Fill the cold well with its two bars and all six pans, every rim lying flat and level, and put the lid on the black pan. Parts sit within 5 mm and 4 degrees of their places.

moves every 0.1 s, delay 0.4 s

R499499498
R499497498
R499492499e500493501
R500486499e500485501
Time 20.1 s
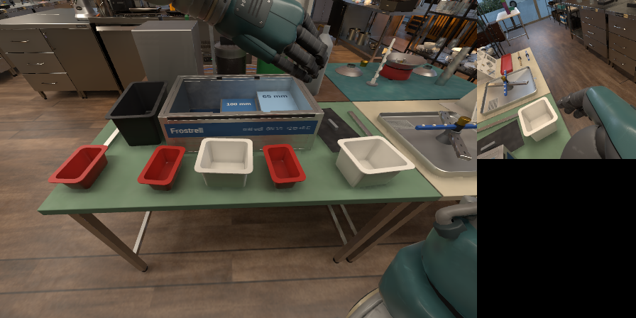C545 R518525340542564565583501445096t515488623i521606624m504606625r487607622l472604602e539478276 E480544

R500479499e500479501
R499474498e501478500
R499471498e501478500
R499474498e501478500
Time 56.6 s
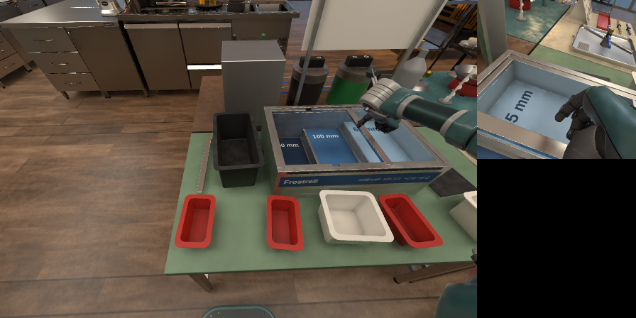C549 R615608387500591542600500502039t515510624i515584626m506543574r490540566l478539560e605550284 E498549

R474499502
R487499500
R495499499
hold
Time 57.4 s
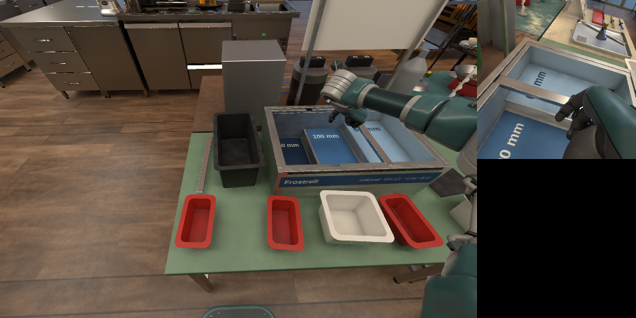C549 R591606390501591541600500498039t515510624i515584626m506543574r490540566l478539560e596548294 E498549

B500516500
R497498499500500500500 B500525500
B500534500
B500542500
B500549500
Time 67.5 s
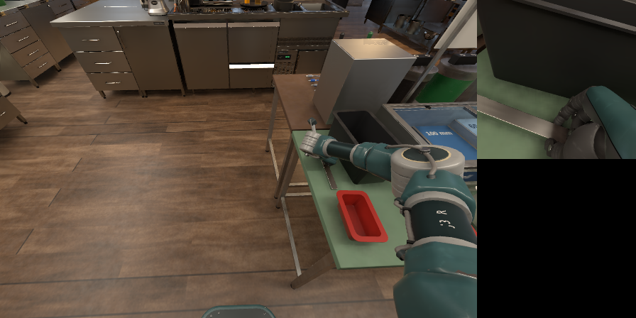C549 R587657389501591541600500498004t516541623i515576625m506543572r490540564l479539558e585573301 E498549

Rm500500497l500500498
Rm500500497r500501497l500501498
hold
Rm500500497r500501498l500501498
R499497499
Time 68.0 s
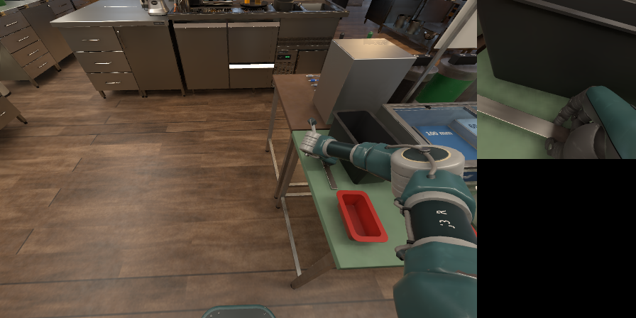C549 R587657389501591541600500498003t516542623i515576625m506543568r490540561l479540555e585573301 E498549

R499490499
R499480499m500501499r500501499l500501499
R500467499500500501500
R500456498500499503500
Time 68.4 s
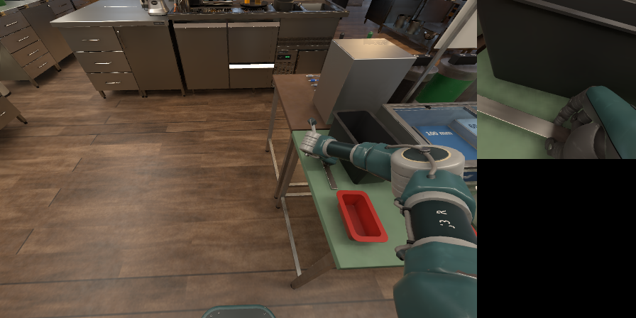C549 R587657389501591541600500498003t516542623i515576625m506543564r490541557l478541552e585573301 E498549

R500446499500499504500r500502499
R500442499500499505500
R501440500500499505500
R504441499499499505500
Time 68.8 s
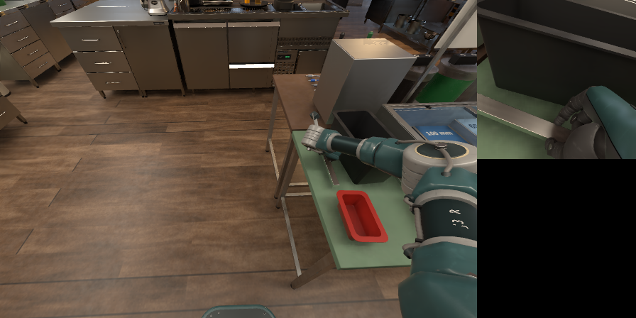C549 R587648389500591541600501498003t516542623i515576625m506544563r490541556l478542551e588569300 E498549

R513443499500499506500
R525448498500499506500
R539459497500499506500
R548469497499498507500
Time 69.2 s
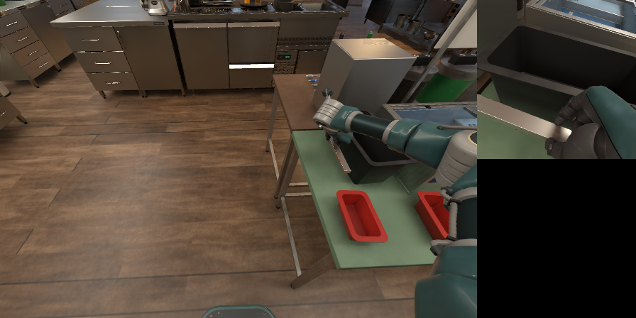C549 R587625389493591541600508500003t516542623i515576625m506544563r490543556l478542551e595558296 E498549

R554481497500498506500
R556488498500499505500
R554496497500499504500
R548498497500499504500
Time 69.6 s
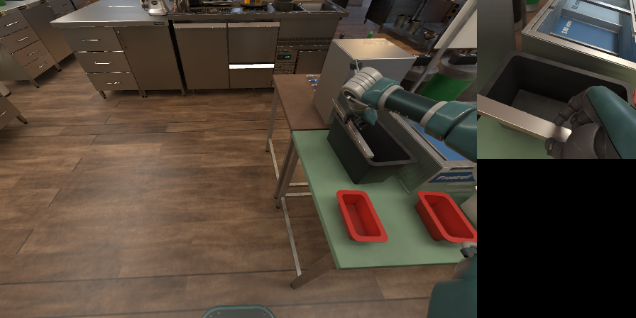C549 R599607389485590540599516502003t516542623i515576625m506544563r490543556l478542551e602551289 E498549

R537499497
R524498498501500502500
R511498498
hold
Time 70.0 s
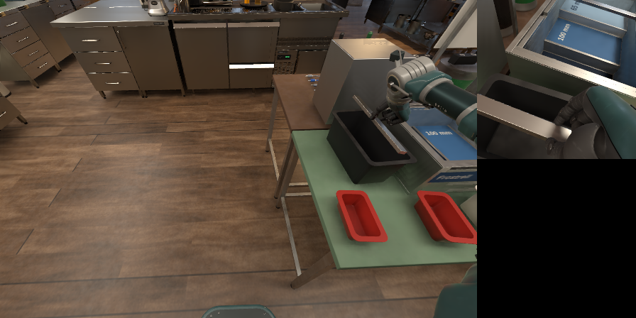C549 R621603389477589539597524504003t516542623i515576625m506544563r490543556l478542551e605551284 E498549

hold
hold
B500499500
B500494500
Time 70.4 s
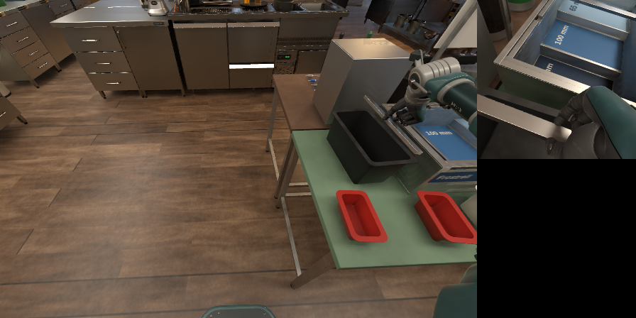C549 R630603389474588539596526504003t516542623i515576625m506544563r490543556l478542551e605552284 E498549

B500487500
B500480500
B500474500
B500468500
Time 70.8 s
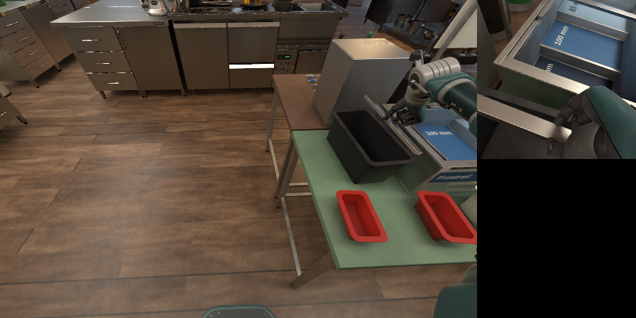C549 R630603389474588540596526504003t516542623i515576625m506544563r490543556l478542551e605552284 E498549

B500462500
B499458500
B499454500
B499452501
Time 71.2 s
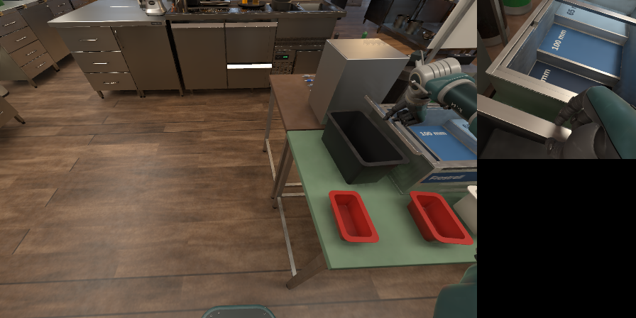C549 R630603389474588540596526504003t516542623i515576625m506544563r490543556l478542551e604552284 E498549

B500450501
B500449500
B500449500
B500450500
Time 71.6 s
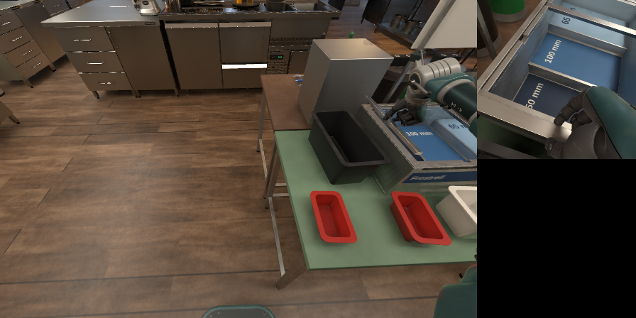C549 R630603389474588540596526504003t516542623i515576625m506544563r490543556l478542551e603552284 E498549

B500453500
B500456500
Ri502487498m500501500 B500460500
B500464501
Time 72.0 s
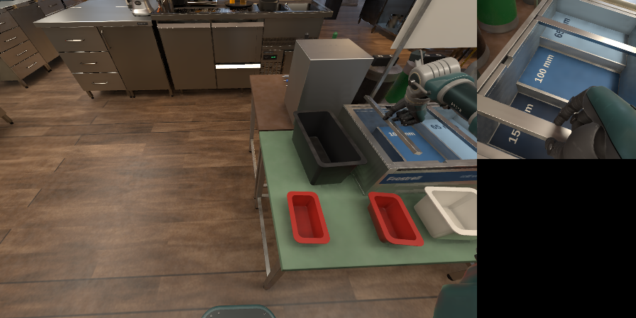C549 R630603389474588540596526504003t516542623i515576625m506544563r490543556l478542551e603552284 E498549

Rt500510497 B499469500
B499475500
B500482500
Rt502512496i501488498 B500489500
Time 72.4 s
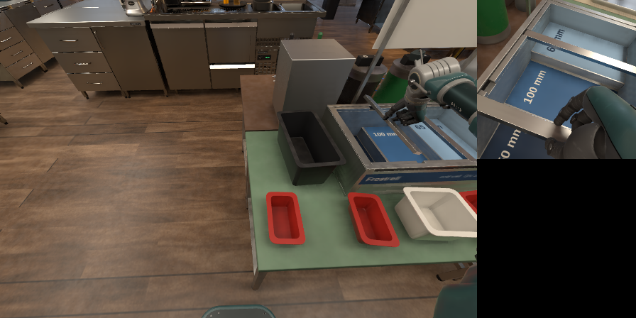C549 R630603389474588540596526504004t516542623i515576625m506545563r490543556l478542551e603552284 E498549

hold
hold
hold
hold
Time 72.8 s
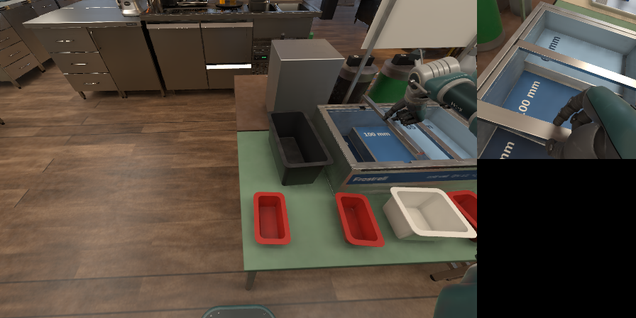C549 R629603389474588540596526504004t514541624i516575625m506545563r490543556l478542551e604552284 E498549

hold
R499507498499502500500
R498513498498504500500
R497517498498504500500
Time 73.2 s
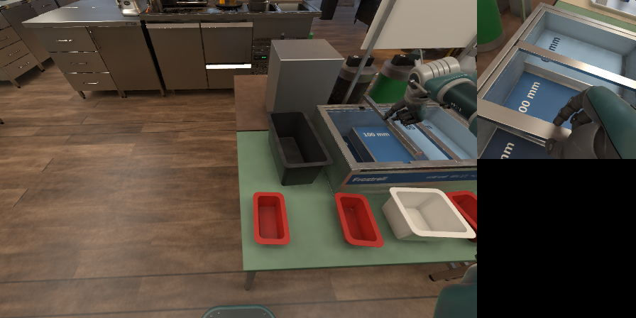C549 R630602389475588540596526504004t515541624i516575625m506545563r490543556l478542551e606552284 E498549

R497515498499504500500
R498510497499503500500
hold
R499499498
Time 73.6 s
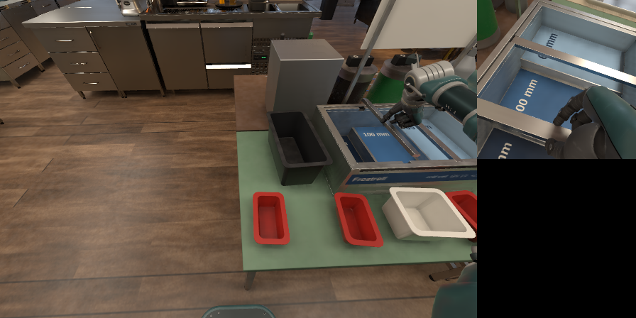C549 R630606389476589539596526501004t515541624i516575625m506545563r490543556l478542551e605553285 E498549

hold
Rt503512495
R498499499500499500500
R498501499501498500500
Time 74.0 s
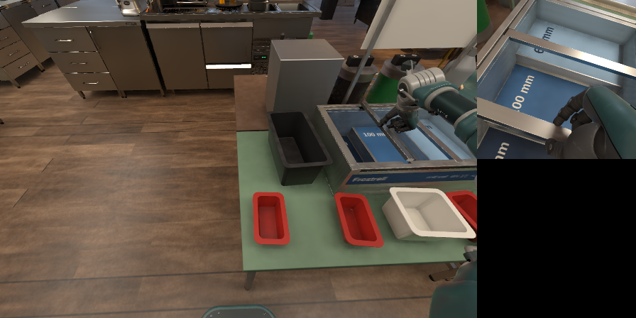C549 R629610389477589539596527497004t515541624i516575625m506545563r490543556l478542551e604555287 E498549

R498503499501497499500
R499504498
R499504499
R500504499
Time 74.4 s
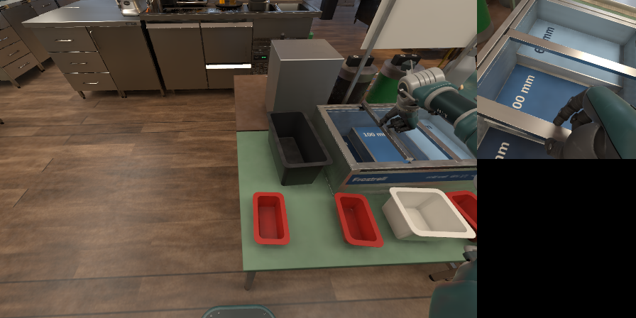C549 R629610389476589538596527498004t516541624i516575625m506545563r490543556l478542551e603555287 E498549

R501503499
R502501498
R502500498500500499500
R501499498500500496500
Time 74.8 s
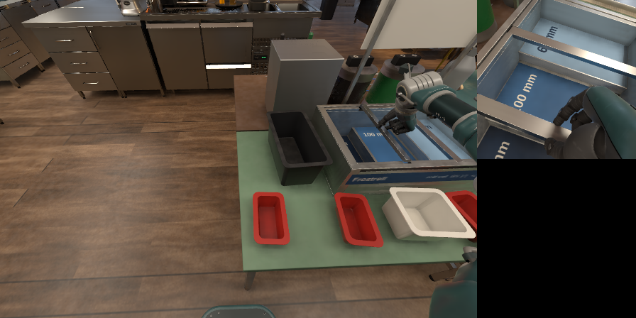C549 R629613389476589539597526500004t516541624i516575625m506545563r490543556l478542551e604555286 E498549

R499500498501500493500
R498500498501500490500
R497501499501500488500
R496501499500500487500
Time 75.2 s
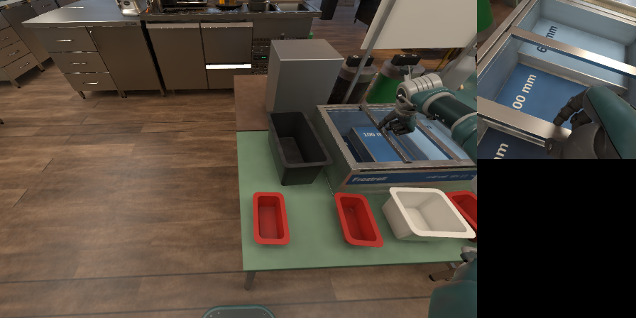C549 R631614389477589539597525500004t516541624i516575625m506545563r490543556l478542551e604556287 E498549

R496502499500500488500
R496503499500500491500
R497503499501500495500i500490498
R497504499
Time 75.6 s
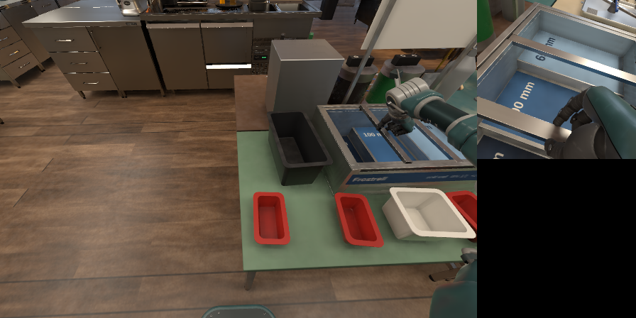C549 R631615389489591539599511501004t515541624i516575625m506545563r490543556l478542551e604556286 E498549

R498503499500500499500
hold
R498499498
hold
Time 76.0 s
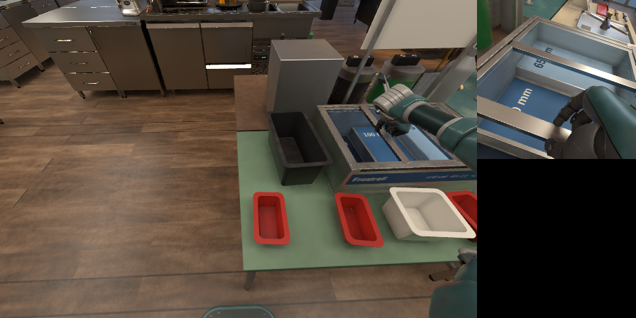C549 R630616389499592540600501500004t515541624i515575625m506545563r490543556l478542551e604556286 E498549

hold
Rt502509497i501491499
Rt501503499i500497500
Rt500499500i500501500
